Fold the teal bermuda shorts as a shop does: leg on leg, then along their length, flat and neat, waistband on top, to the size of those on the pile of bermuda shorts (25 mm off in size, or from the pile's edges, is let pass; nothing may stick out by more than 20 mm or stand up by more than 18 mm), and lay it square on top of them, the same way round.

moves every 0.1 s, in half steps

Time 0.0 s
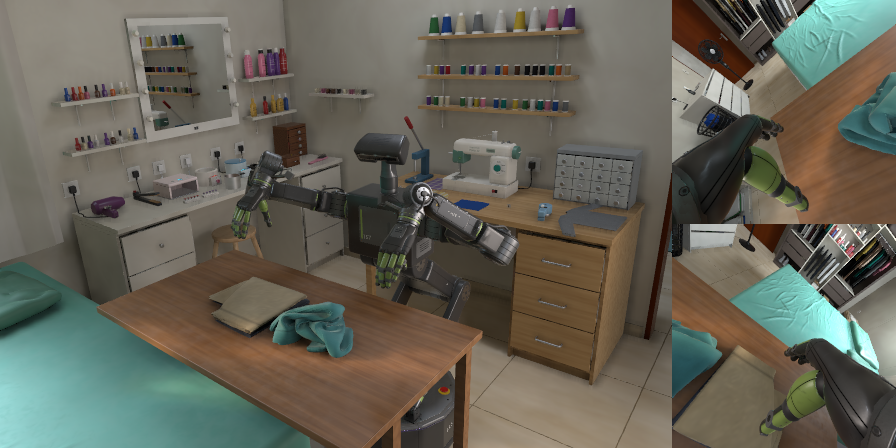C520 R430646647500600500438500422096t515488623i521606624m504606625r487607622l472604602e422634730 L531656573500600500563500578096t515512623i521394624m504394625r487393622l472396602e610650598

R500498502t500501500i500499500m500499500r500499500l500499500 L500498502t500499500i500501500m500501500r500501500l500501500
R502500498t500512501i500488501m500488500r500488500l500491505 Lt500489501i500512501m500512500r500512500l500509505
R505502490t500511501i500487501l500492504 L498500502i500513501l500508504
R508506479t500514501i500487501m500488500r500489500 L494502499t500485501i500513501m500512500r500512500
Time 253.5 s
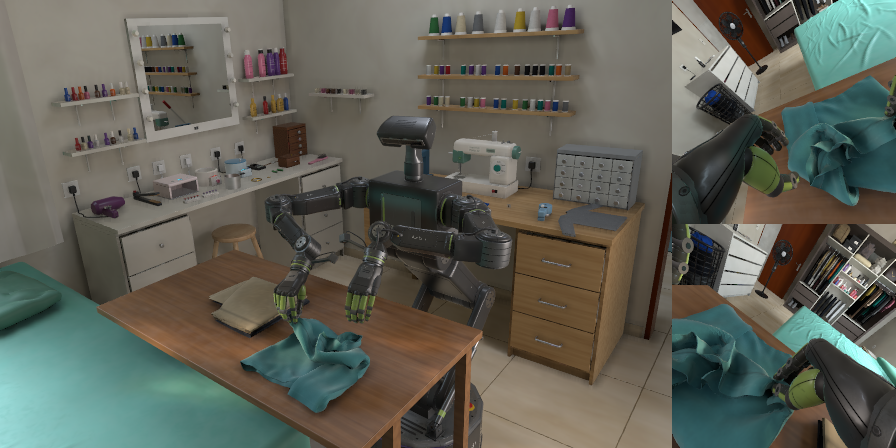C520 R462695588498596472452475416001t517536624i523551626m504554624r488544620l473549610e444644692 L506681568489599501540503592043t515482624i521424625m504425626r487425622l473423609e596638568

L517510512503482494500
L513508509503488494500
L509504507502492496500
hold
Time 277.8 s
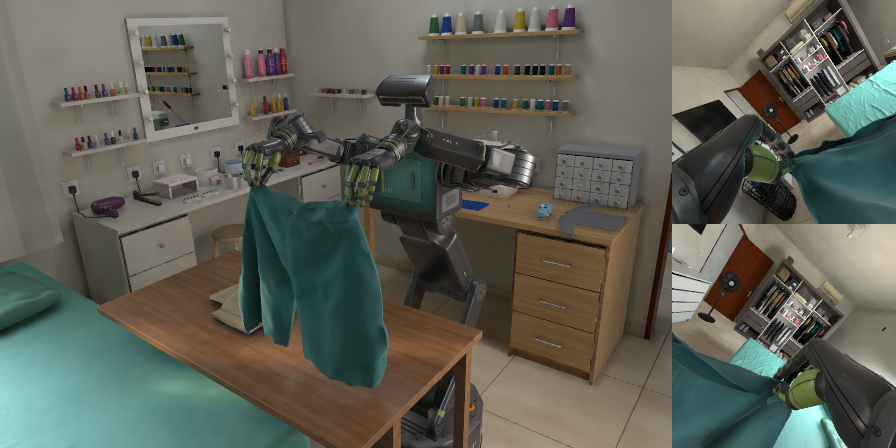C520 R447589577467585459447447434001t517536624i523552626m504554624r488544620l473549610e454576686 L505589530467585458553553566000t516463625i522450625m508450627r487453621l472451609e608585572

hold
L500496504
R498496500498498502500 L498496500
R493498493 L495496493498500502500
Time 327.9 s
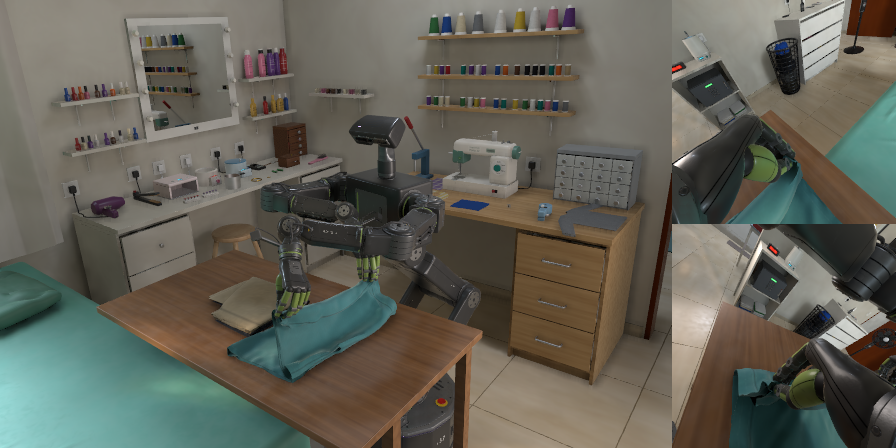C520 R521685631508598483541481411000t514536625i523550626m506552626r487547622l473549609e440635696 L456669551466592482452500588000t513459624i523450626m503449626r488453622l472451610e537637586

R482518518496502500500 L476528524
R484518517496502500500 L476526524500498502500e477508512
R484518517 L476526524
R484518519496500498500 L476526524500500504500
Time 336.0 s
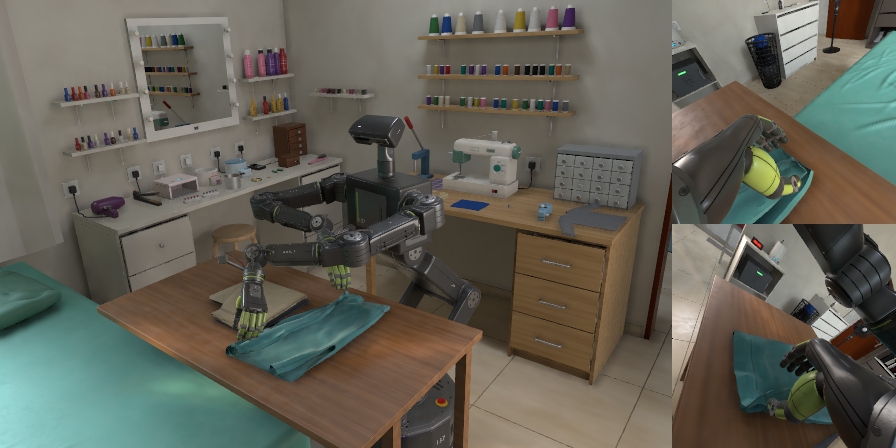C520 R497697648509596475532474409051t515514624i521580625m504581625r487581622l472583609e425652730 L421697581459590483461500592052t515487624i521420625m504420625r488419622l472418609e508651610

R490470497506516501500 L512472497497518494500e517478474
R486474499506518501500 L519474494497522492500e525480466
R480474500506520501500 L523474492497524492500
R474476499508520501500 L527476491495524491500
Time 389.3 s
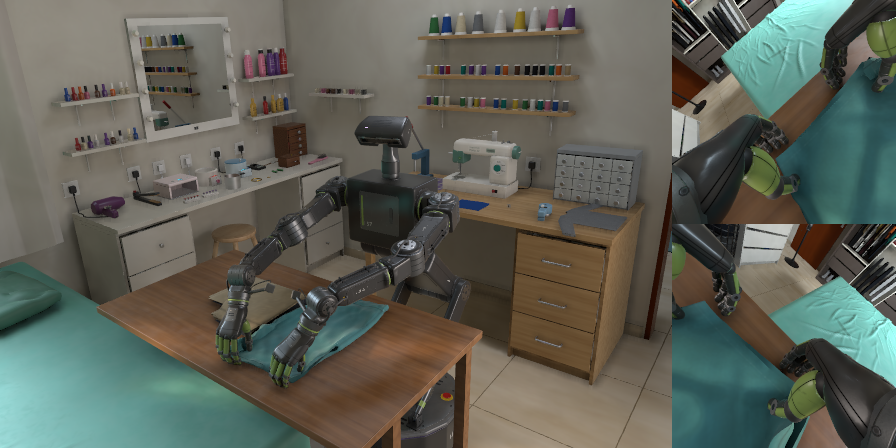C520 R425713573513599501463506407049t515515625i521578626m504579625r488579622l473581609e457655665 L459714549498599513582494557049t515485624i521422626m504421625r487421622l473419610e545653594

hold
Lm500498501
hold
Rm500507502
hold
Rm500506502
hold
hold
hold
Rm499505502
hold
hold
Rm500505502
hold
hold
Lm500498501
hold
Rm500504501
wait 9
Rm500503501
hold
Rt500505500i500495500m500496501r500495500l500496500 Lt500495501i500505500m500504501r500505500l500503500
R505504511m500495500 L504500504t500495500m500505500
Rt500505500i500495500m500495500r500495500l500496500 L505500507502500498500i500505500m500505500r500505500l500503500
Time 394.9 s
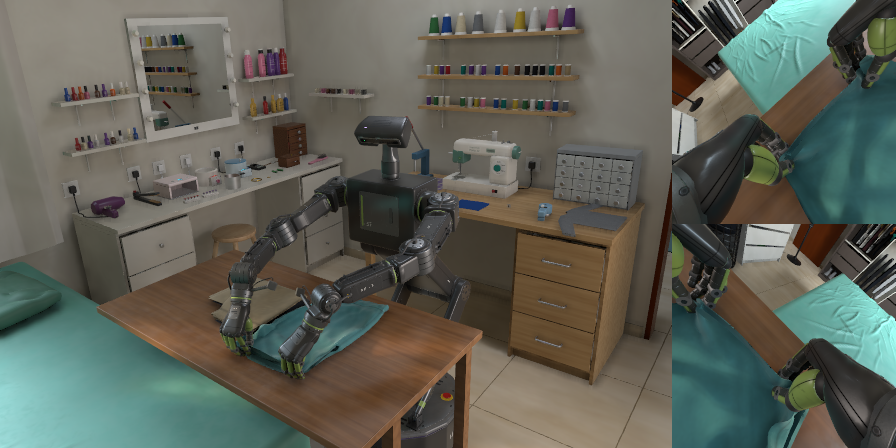C520 R427713577515599503463508407002t516533625i522549625m504552626r488547622l473549610e447659672 L463713552500599515582491557001t515463624i521447626m505448626r487453622l472451610e551651591

Rt503532487i497483492m501491495 Lt503471487
hold
hold
Rt502529487
Rt502530487
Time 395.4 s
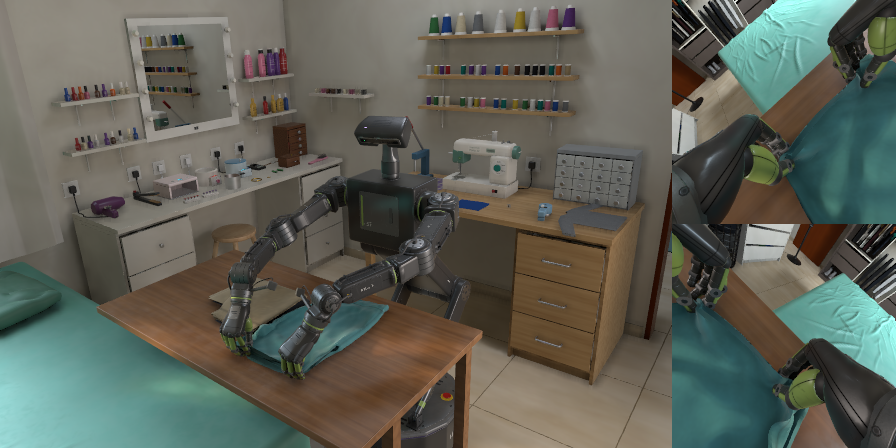C520 R427713577515599503463508408000t516536625i522550626m504552626r488547622l473549610e447659672 L463713552500599515582491557001t516463624i522447627m505447626r487453622l472451610e551651591

hold
R501498506 L502498504
R501494506 L504494504498500502500
R503486508500500502500m500490496 L505486507
R507476513498500502500 L509476509498500502500
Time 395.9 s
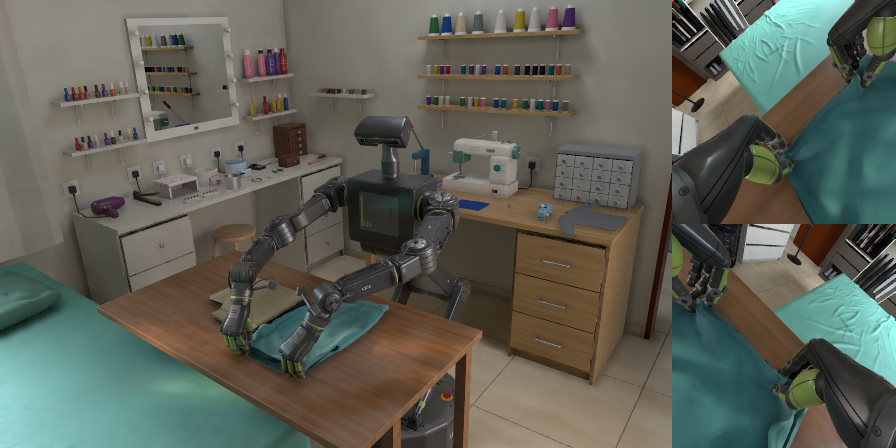C520 R427712578514599503463509408000t516536625i522550626m504552626r488547622l473549610e446659673 L463713552500599515582492557000t516462624i522446627m505447626r487453622l472451610e553650590

R510468517496500502500m501490495 L511468513498500504500
R512464519496500502500e471490529 L512462519498500504500
R514462521496500502500t502530487 L516460522498500504500
R516462524496500502500 L518460524
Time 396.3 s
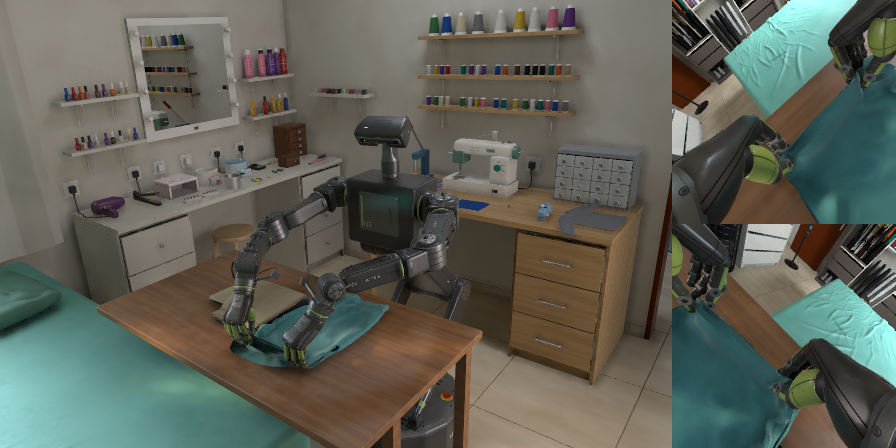C520 R429706581513599500463505407000t516537624i522550626m505550626r488547622l473549610e439657680 L466705555497599513582495557000t516462624i522446627m505447626r487453622l472451610e560646587

R518464526 L520464526498498502500
R520464526498500500500m500491495 L519462528
R521464528496500500500 L521464530498500502500
R521466530496500502500 L521466530498500504500
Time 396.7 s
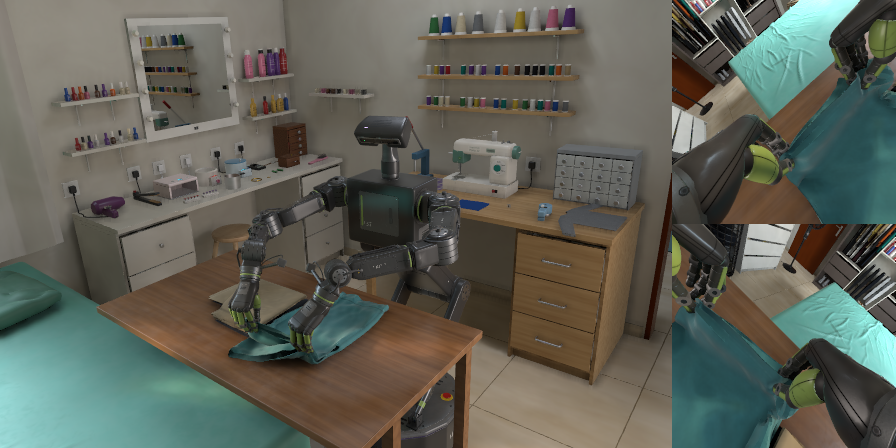C520 R433699586512599498462503407000t516537625i522550626m505550626r488547622l473549610e433656687 L469698561495599511581497558000t516462624i522446627m505447626r487453622l472451610e567641585

R519466530 L523466530e529476495
R521466530498500500500 L523466530500500502500
R521466530498502500500 L521466532498500502500
R521468530498500502500e485488525 L521468532498500502500
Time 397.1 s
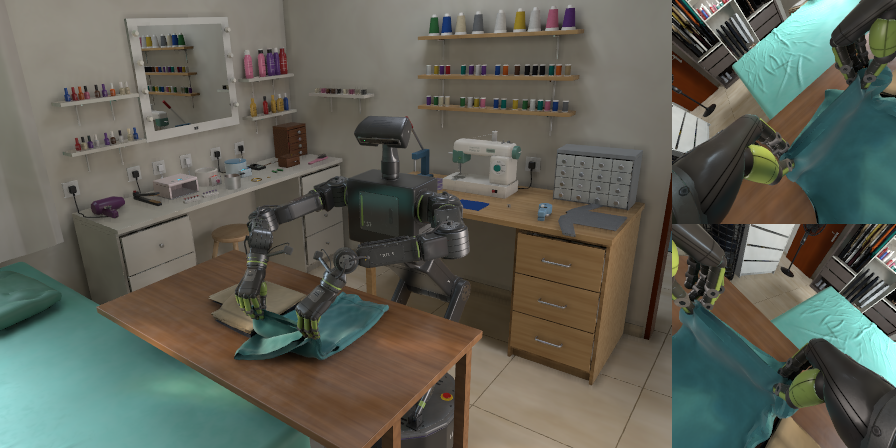C520 R438692593511599496462501408000t516537625i522550626m504550626r488547622l473549610e429654693 L474692567493599510581500558000t516462624i522446627m505447626r487453622l472451610e574636584

R521468530496500502500e485488525 L523466530498500504500
R521470532496500502500e485486525 L523468530
R521470530496500502500e488490523 L523468530498500504500
R521468530496500502500 L523468532
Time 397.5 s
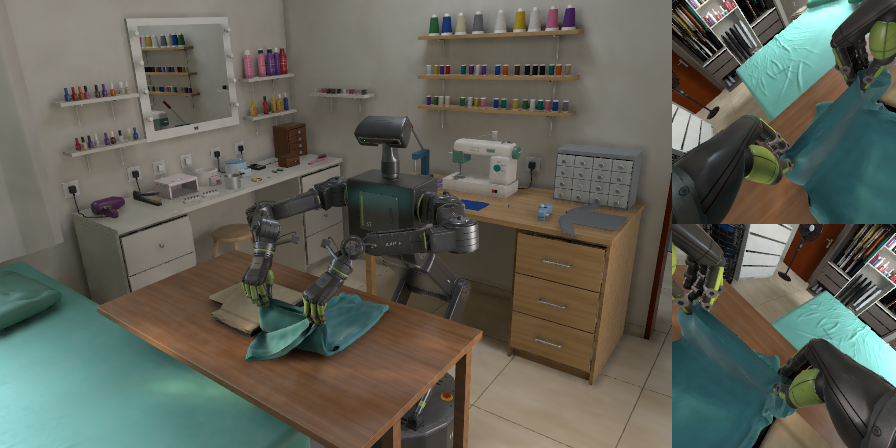C520 R441686598510599493462497408000t516537625i522550626m504550626r488547622l473549610e426652698 L478686573491599508581502558000t516462624i522446627m505447626r487453622l472451610e581633584

R521470530 L521470532498500504500
R521472530496500502500 L519470530
R518476526 L520476526500500502500
R516480522498500500500 L516478522498500502500
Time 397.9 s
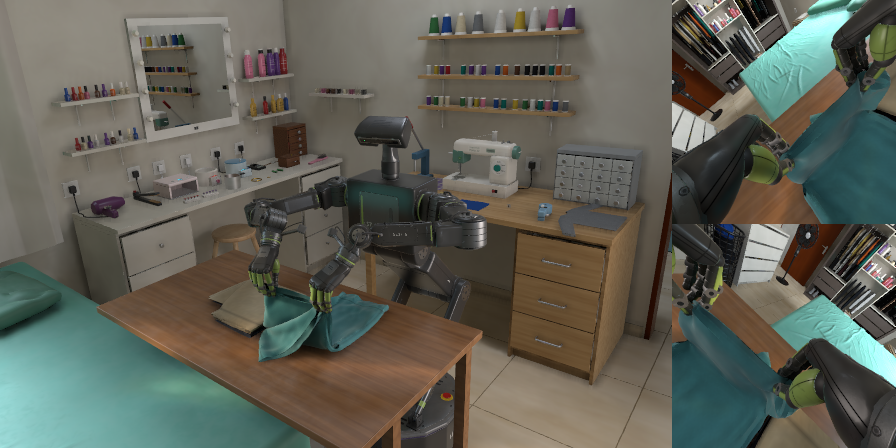C520 R446680605509599490461494408000t516537625i522550626m504550626r488547622l473549610e424650703 L483679579488599507581506558000t516462624i522446627m505447626r487453622l472451610e586631584

R512486517 L512484517
R507490513 L509488511
R505492507 L505494507
L502496504
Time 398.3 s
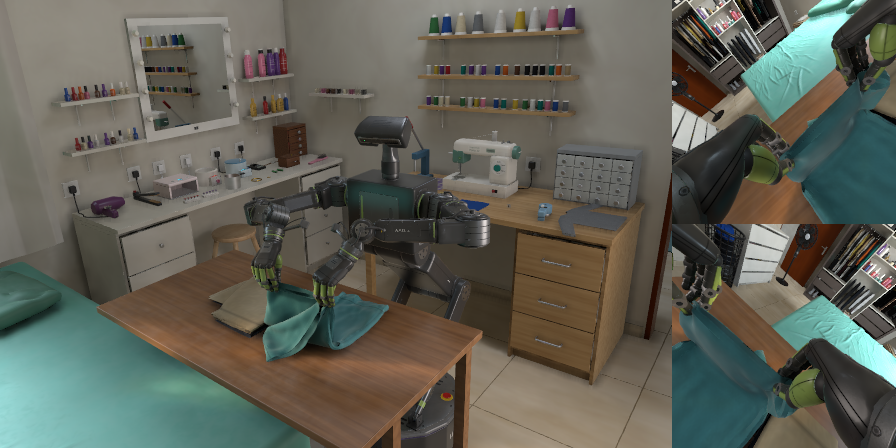C520 R447678607509599490461494408000t516537625i522550626m504550626r488547622l473549610e424650704 L484677582488599506581507558000t516462624i522446627m505447626r487453622l472451610e587630584

hold
hold
R500498502498500502500 L500496502500500502500
hold
R504500504 L504500504
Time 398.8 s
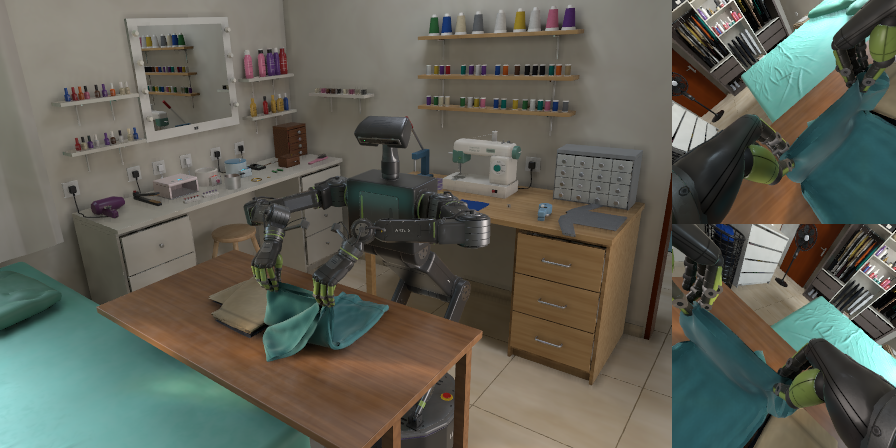C520 R447678607508599489461493408000t516537625i522550626m504550626r488547622l473549610e424650704 L484677582487599506581507558000t516462624i522446627m505447626r487453622l472451610e587630584

R505502509 L507502509
R509504515 L511504513
R514506520 L514506520
R518512526498500500500 L518512526e510498501
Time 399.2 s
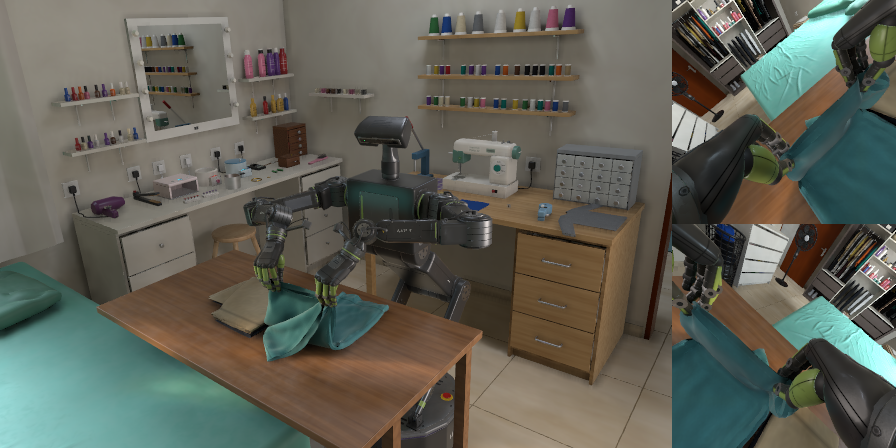C520 R449679609508599489461493408000t516537625i522550626m504550626r488547622l473549610e423651706 L486678584487599506581507558000t516462624i522446627m505447626r487453622l472451610e589631584

R521518532 L521516530
R524520537498500502500 L523518532498500502500
R526522537498500502500 L525522535
R527524535498500502500 L527524535
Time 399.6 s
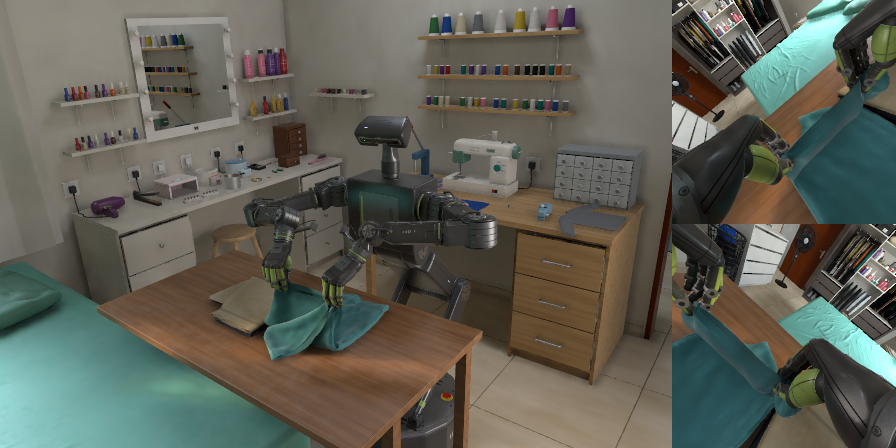C520 R453683615507599487461491408000t516537625i522550626m504550626r488547622l473549610e422654711 L490682590486599505581508558000t516462624i522446627m505447626r487453622l472451610e593632585

R525526535 L525524535
R525528535498500500500 L523526532
R523528532e495512526 L523528532
R523530532498500500500 L523530532
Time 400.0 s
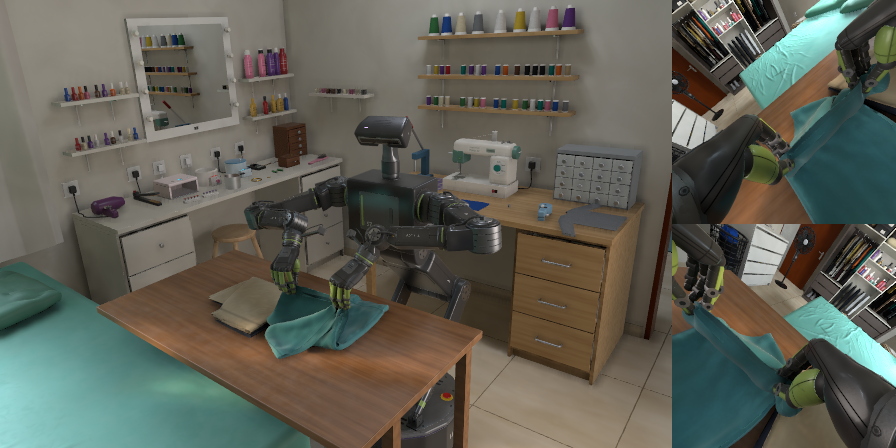C520 R459690623507599485461489409000t516537625i522550626m504550626r488547622l473549610e421657716 L495689598486599505581508558000t516462624i522446627m505447626r487453622l472451610e595635585

R523532532498500502500 L521530530
R523534532498500502500 L521532530
R521532530 L521532530
R523532530498500502500 L523532530e506516501
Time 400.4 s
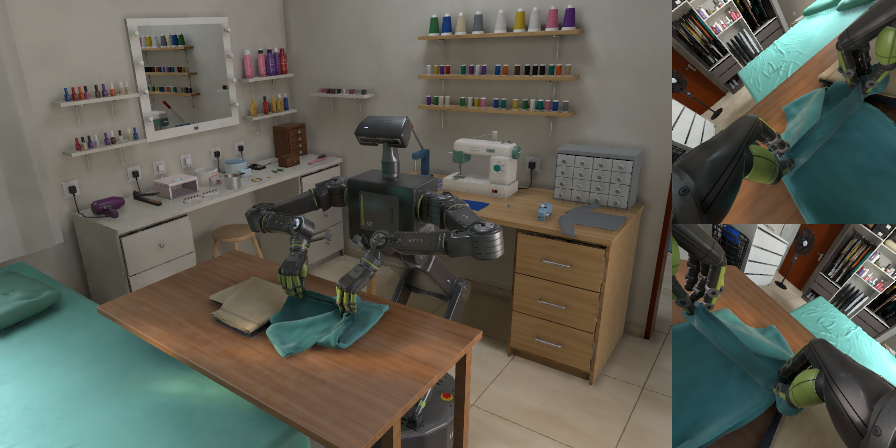C520 R463697630506598484461488409000t516537625i522550626m504550626r488547622l473549610e422661720 L500696604486599505581508558000t516462624i522446627m505447626r487453622l472451610e597640585

R523530532496500502500 L523532530e504514500
R523528532 L521528530
R521526532496502502500 L521526530500500498500
R519524528 L520524526
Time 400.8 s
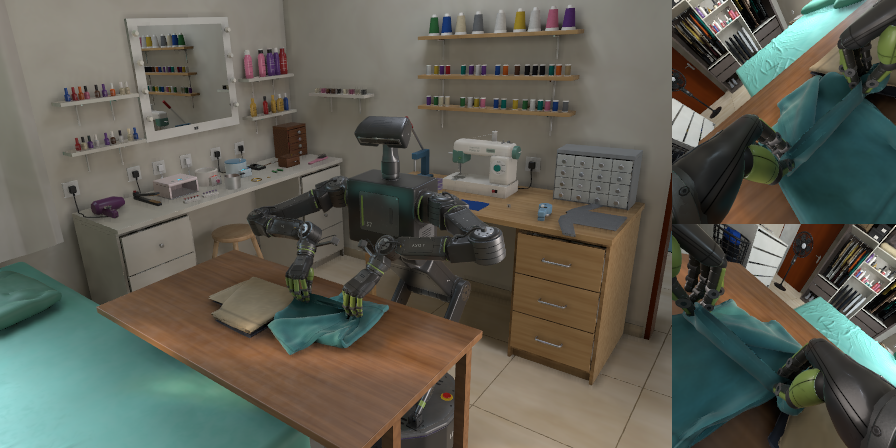C520 R468704636505598481460484409000t516537625i522550626m504550626r488547622l473549610e422666724 L504702610486599505581508558000t516462624i522446627m505447626r487453622l472451610e598643585

R516520522498500502500 L516518522
R513514515 L511512515500500498500
R509508513 L507508511
R505504509 L505504507
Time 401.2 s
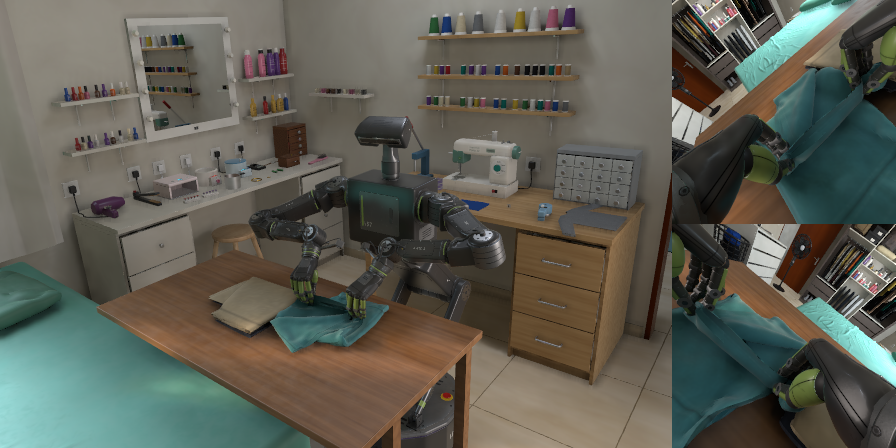C520 R470707640504598480461483410000t516537625i522550626m504550626r488547622l473549610e423669726 L506705614487599506581507558000t516462624i522446627m505448626r487453622l472451610e597645585

L504500504
hold
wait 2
R502498502498500500500
R500498500 L500500500
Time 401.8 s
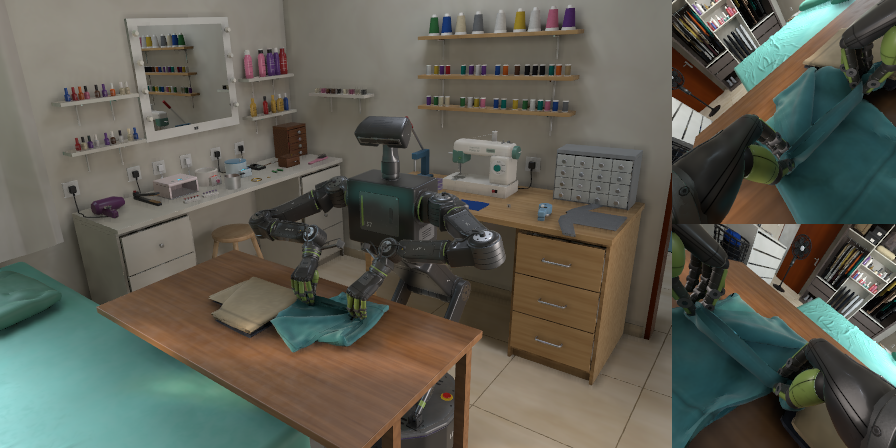C520 R471708640505598479461483410000t516537625i522550626m504550626r488547622l473549610e423669727 L507706614487599506581507558000t516462624i522446627m505448626r487453622l472451610e597646585

hold
hold
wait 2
R502498502t502526489i497485493m500494496r500503500l499502500
Rt500510495i499501499m500505499r499512501l498508501
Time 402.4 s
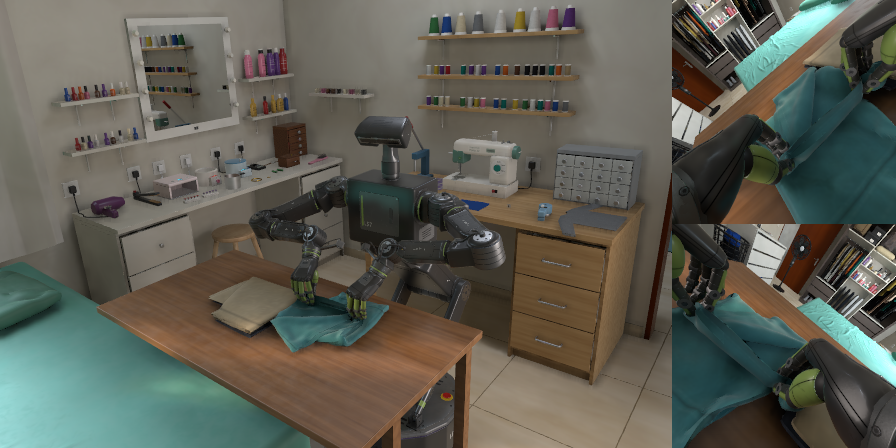C520 R471707640505598479460483410000t516538625i523550626m504550625r488547622l473550609e423670727 L507706614487599506581507558000t516462624i522446627m505448626r487453622l472451610e597646585

R504498504498500502500t499492499i498515500m500514500r499521500l499520500
Rt499484500i497522501m500517500r500524501l500521500
R504496504496500502500t500481501i498519499m500518500r501514499e500496502
R504496504t500489501i499510499m500510500l501507499
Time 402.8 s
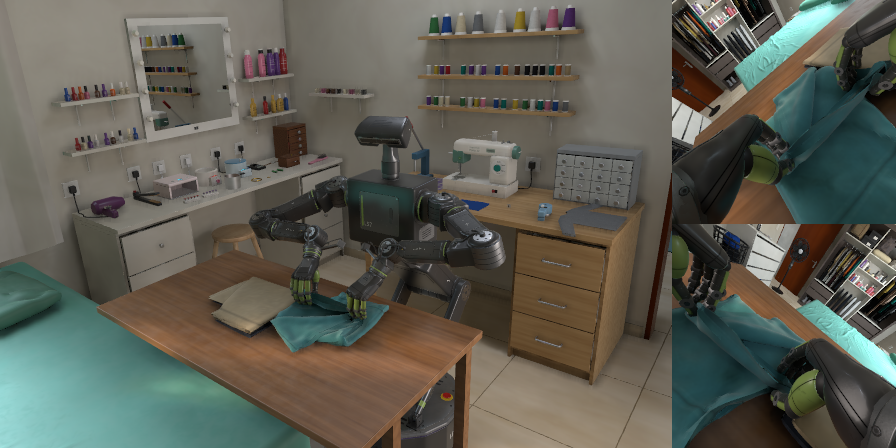C520 R471707641504597477461480410031t515524624i522571626m504569625r487571622l472572610e423670727 L507706614487599506581507558000t516462624i522446627m505448626r487453622l472451610e597646585

Ri499502499
R502498502498502502500t500500501i500499500
Rt500501500
R502498502500500500500
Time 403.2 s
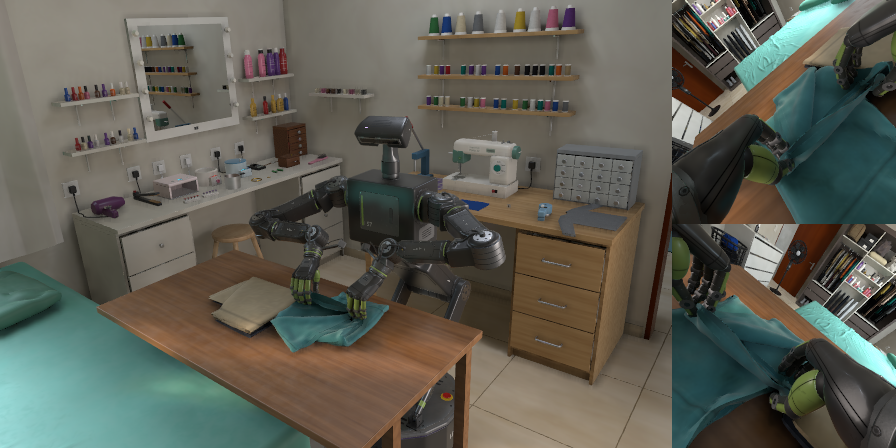C520 R471707641503597476460479411034t515522625i521571625m504571625r488571621l472573609e423670727 L507706614487599506581507558000t516462624i522446627m505448626r487453622l472451610e597646585

hold
hold
R500488500t500496500i500504500m500504500r500504500l500505500
R500478498500498500500
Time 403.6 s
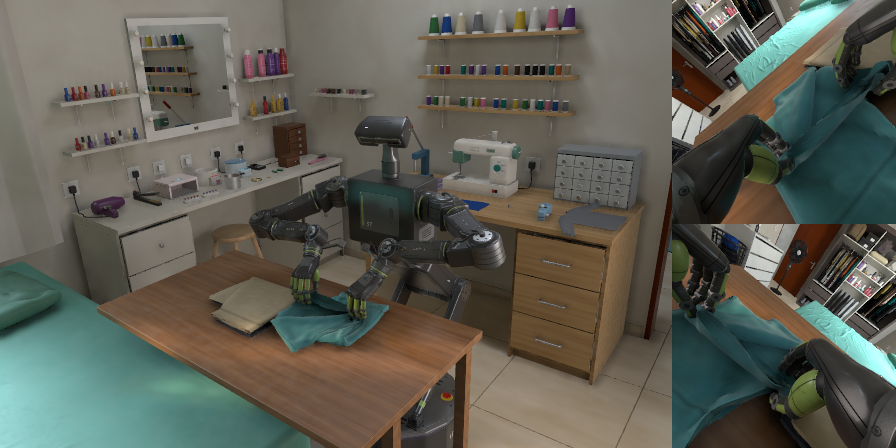C520 R471706641503597477460480411037t515521624i521573625m504573625r488573622l472576609e423669727 L507706614487599506581507558000t516462624i522446627m505448626r487453622l472451610e597646585

R498466496502496500500
R495458493504496500500l500501500
R491456487506496501500
R488460479506494501500
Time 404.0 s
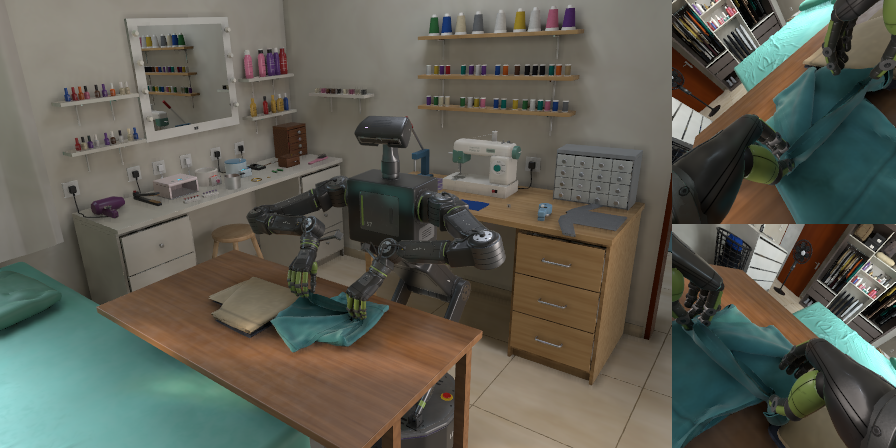C520 R469698638503598480463483409041t515519624i521575625m504575625r488575622l472578609e422664725 L507706614487599506581507558000t516462624i522446627m505448626r487453622l472451610e597646585

R485470464506492501500
R485482452506492501500
R486486440506492501500e503480454
R487488430506492503500
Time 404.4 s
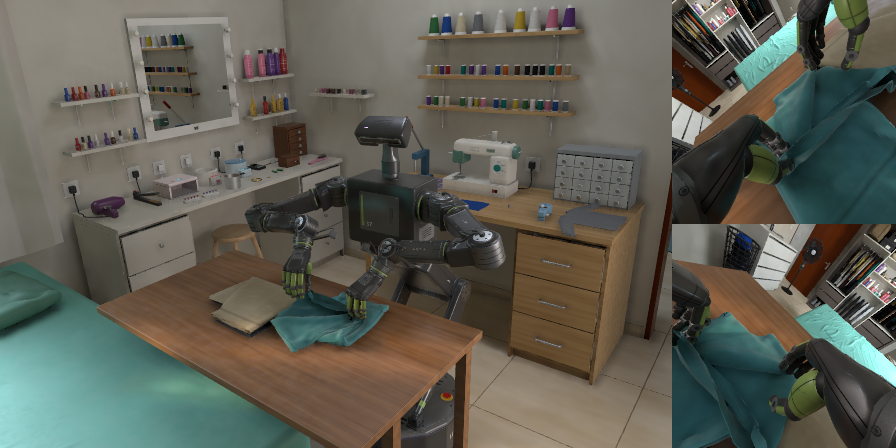C520 R466694627504599485469487406041t515519624i521575625m504575625r488575622l472578609e422660717 L507706614487599506581507558000t516462624i522446627m505448626r487453622l472451610e597646585

R488490422506492503500
R490492419506492501500
R488492418506492501500
R488494420504492502500
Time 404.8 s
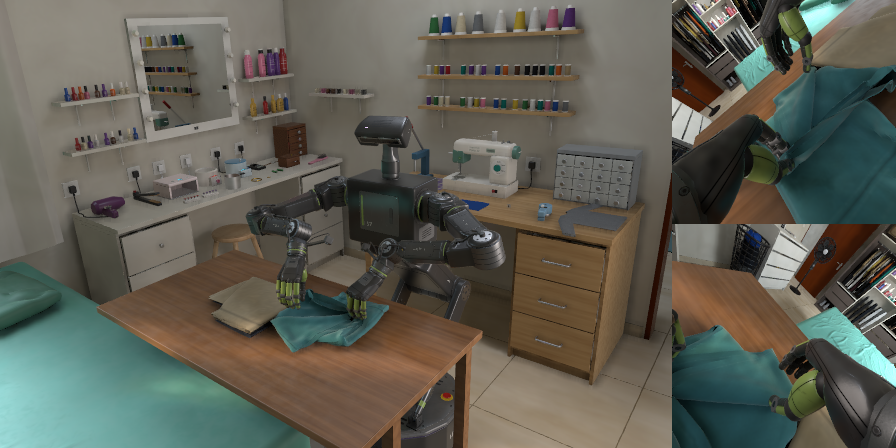C520 R464693609504599491475492403041t515519624i521575625m504575625r488575622l472578609e425657703 L507706614487599506581507558000t516462624i522446627m505448626r487453622l472451610e597646585

R489496425504492502500
R489500429506492503500
R489508433506494503500e528488444
R490518437504494502500
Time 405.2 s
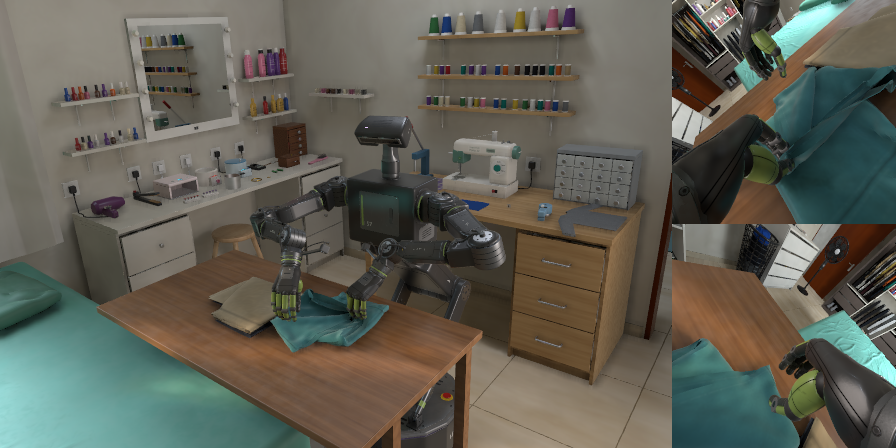C520 R462695594503600496481496402041t515519624i521575625m504575625r488575622l472578609e431655691 L507706614487599506581507558000t516462624i522446627m505448626r487453622l472451610e597646585

R490524439504494504500
R491528445506496505500
R495528453504496502500
R496524463502496502500
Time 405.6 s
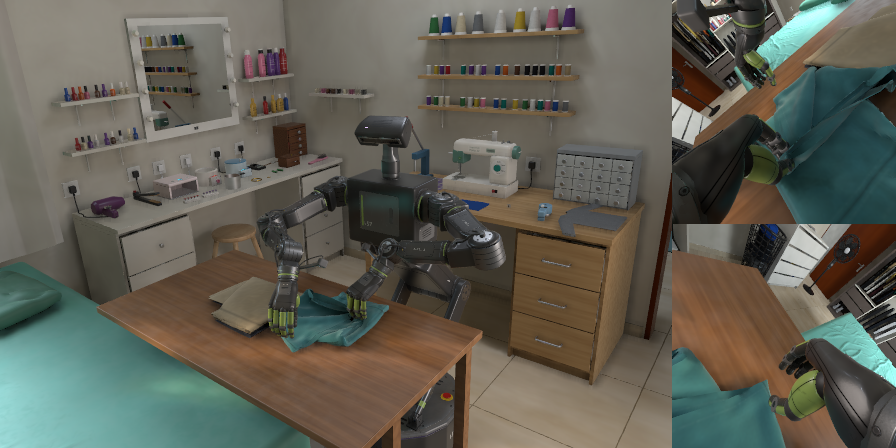C520 R460701582501600499485500401041t515519624i521575625m504575625r488575622l472578609e438656681 L507706614487599506581507558000t516462624i522446627m505448626r487453622l472451610e597646585

R496516476502498502500
R495508485
R497504494
hold
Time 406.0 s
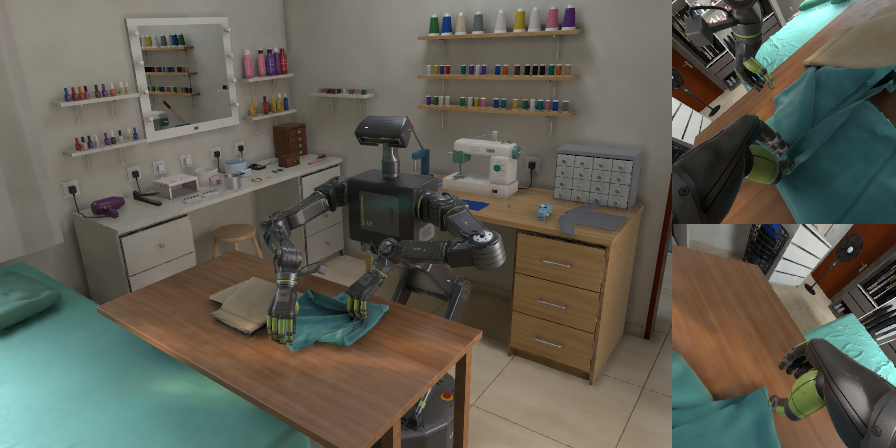C520 R460703579500600500485500401041t515519624i521575625m504575625r488575622l472578609e442657677 L507706614487599506581507558000t516462624i522446627m505448626r487453622l472451610e597646585

hold
hold
hold
hold
R500496504
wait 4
R502502504
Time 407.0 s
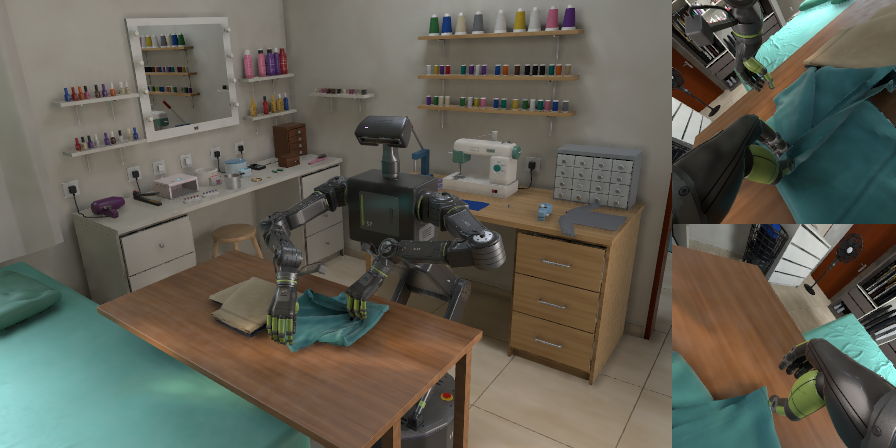C520 R460703579500600500485500401041t515519624i521575625m504575625r488575622l472578609e442657677 L507706614487599506581507558000t516462624i522446627m505448626r487453622l472451610e597646585

R502506504
R504512504500502498500
R505516507500504496500
R505520507502504496500
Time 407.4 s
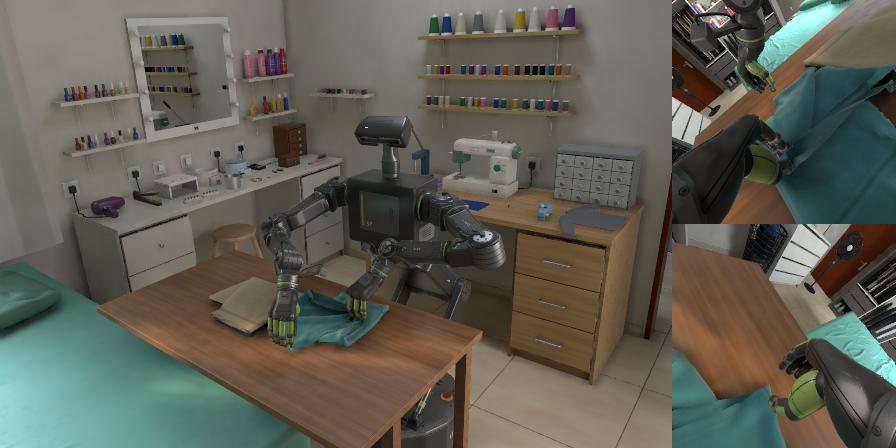C520 R460705579501600500484500401041t515519624i521575625m504575625r488575622l472578609e442658677 L507706614487599506581507558000t516462624i522446627m505448626r487453622l472451610e597646585

R503520506502504496500
R502520504500502496500
R502522504
R500522504
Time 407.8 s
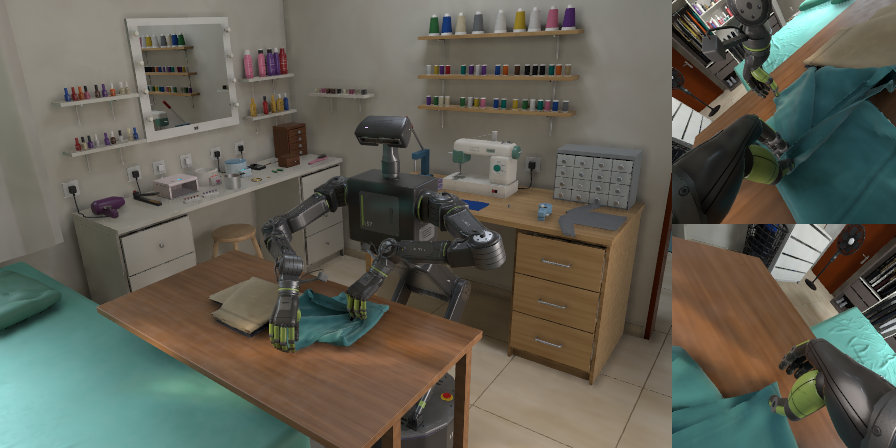C520 R461710580504600501482502402041t515519624i521575625m504575625r488575622l472578609e442661678 L507706614487599506581507558000t516462624i522446627m505448626r487453622l472451610e597646585

R500518504
R500512502
R500508502
hold
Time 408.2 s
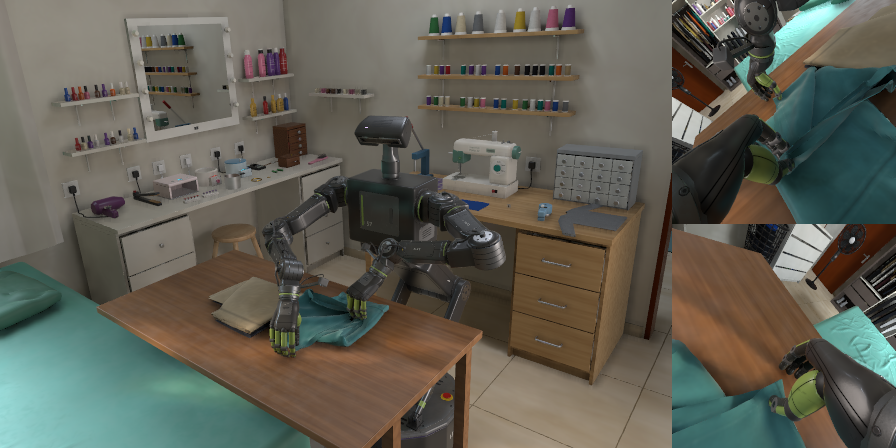C520 R461714580504600501482502402042t515518624i521575625m504575625r488575622l472578609e443663678 L507706614487599506581507558000t516462624i522446627m505448626r487453622l472451610e597646585

hold
R502502504t500505500i500495500m500495500r500495500l500494500
R501500506
R501500508t500505500r500495500l500495500
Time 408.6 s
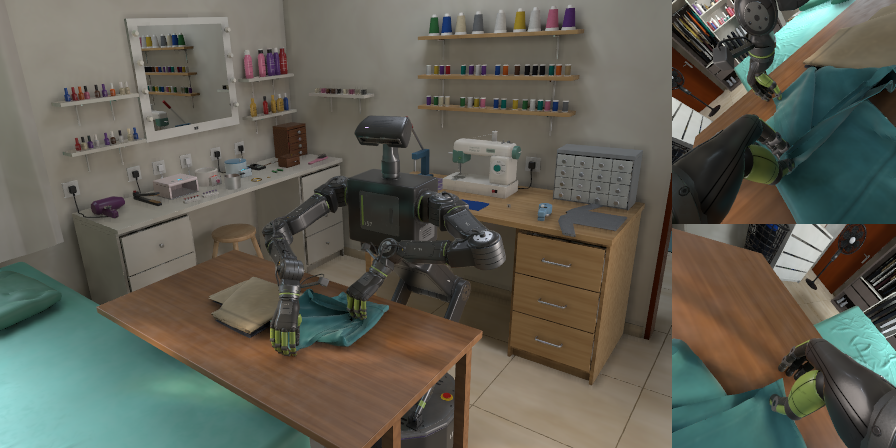C520 R461714581504600501482502402035t515521624i521571625m504571625r488571621l472573609e443663678 L507706614487599506581507558000t516462624i522446627m505448626r487453622l472451610e597646585

R499500508t500505500i500495500m500495500r500495500l500495500
R501500508t500504500r500495500l500495500
R501500508502500500500t500504500i500495500m500495500r500495500l500495500e498496500
Rt500504500i500495500m500495500r500495500l501495500e498494500
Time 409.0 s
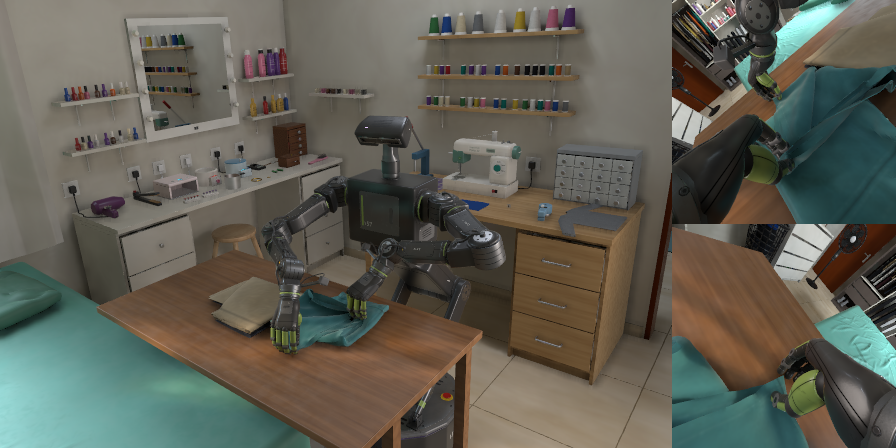C520 R461714582504600502482503402025t515525624i521566625m504566625r488565622l472567609e442663679 L507706614487599506581507558000t516462624i522446627m505448626r487453622l472451610e597646585

R501500506t500504500i500495500m500495500r500495500l501495500
R501500508t500505500i500495500m500495500r500495500l500495500
R499500508t500505500i500495500m500495500r500495500l500495500
R499500508t501505500i500495500m500495500r500495500l500495500
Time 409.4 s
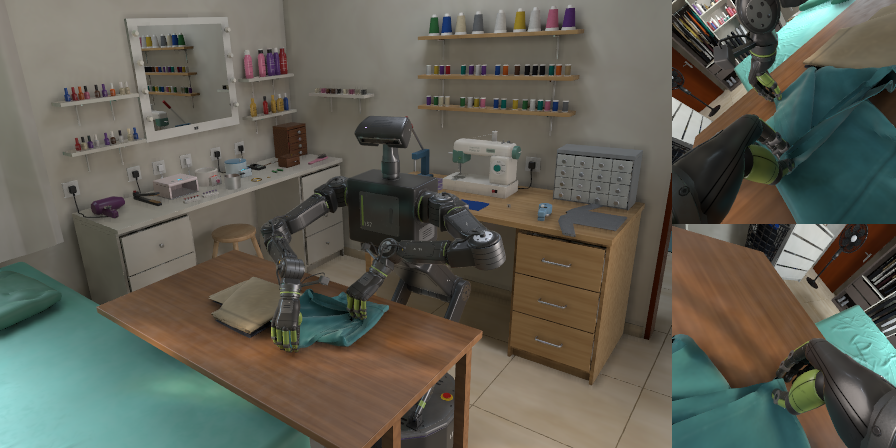C520 R462714583504600502482503402015t515529625i521560625m504560625r488559622l472561609e441662679 L507706614487599506581507558000t516462624i522446627m505448626r487453622l472451610e597646585

R499500508t500505500i500495500m500495500r500495500l500495500
R501500508t500506500i500495500m500495500r500495500l500495500
R501500508t500506500i500495500m500495500r500495500l500495500
Rt500506500i500494500m500495500r500495500l500495500
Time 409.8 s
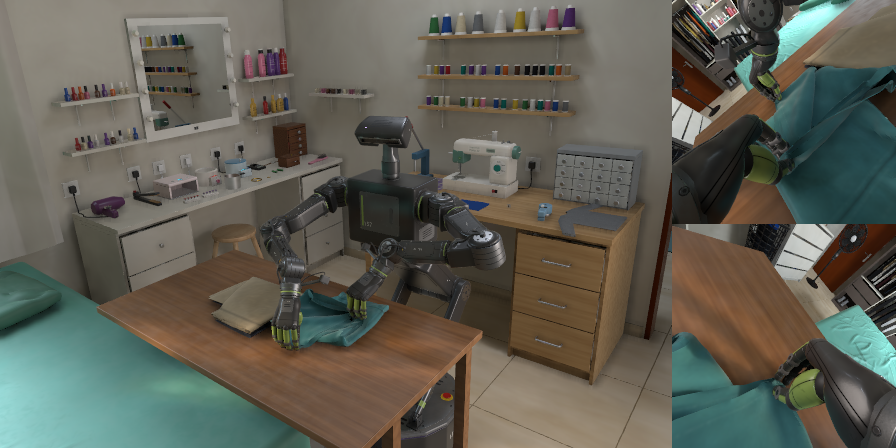C520 R462714584504600502482503402005t515534625i521554626m504555626r488553622l472555609e441662680 L507706614487599506581507558000t516462624i522446627m505448626r487453622l472451610e597646585

R500502504502500498500t500507499i500494499m500494499r500495500l500495500
Rt500508499i500493498m500494499r500495500l500495500
R500502502500500500500t500508499m500494499
Rt500504499i499500500m500499499
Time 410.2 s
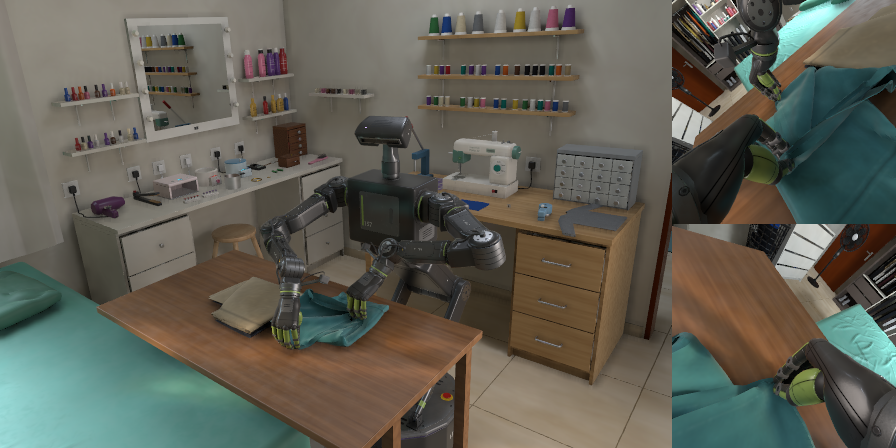C520 R462714584504600503482504402000t516537626i522548625m504551626r488547622l472549609e441662680 L507706614487599506581507558000t516462624i522446627m505448626r487453622l472451610e597646585

Rt501515495i499495498m500495498
Rt502525490i498489496m501493496
Rt503530485i498485493m501491495
Rt503528487
